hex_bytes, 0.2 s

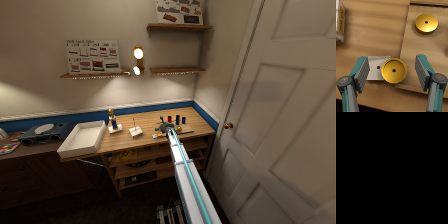R -83 684 852, -39 63 68, 89 6 45, 67. Camera 783, 0 50 86, 100 0 0

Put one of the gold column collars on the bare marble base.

7F380D80D80E80180E4DD
